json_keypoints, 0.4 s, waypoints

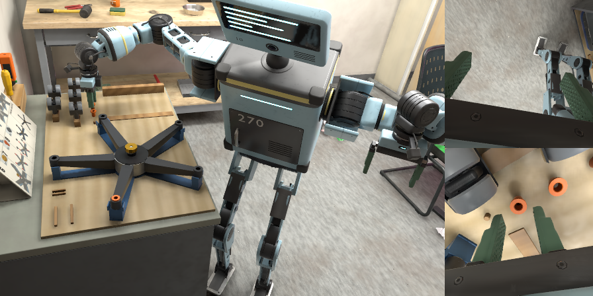R 108 -713 80, -1 1 -100, -91 -42 1, 36. L 297 398 275, 0 0 -100, 0 -100 0, 110. Base. Camera 1276 240 930, -77 -25 -58, -37 92 9
{"right": {"points": [108.8, -714.5, 199.7, 132.7, -701.7, 79.6, 82.3, -725.1, 79.9]}, "left": {"points": [297.4, 398.2, 395.1, 297.5, 333.1, 275.2, 297.3, 463.1, 275.1]}, "base": [0.0, 0.0, 0.000]}

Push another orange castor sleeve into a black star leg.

{"right": {"points": [108.4, -713.3, 166.6, 133.1, -701.0, 46.6, 82.8, -724.4, 46.6]}, "left": {"points": [297.4, 398.0, 395.2, 297.5, 333.0, 275.2, 297.4, 463.0, 275.2]}, "base": [0.1, -0.1, 0.000]}
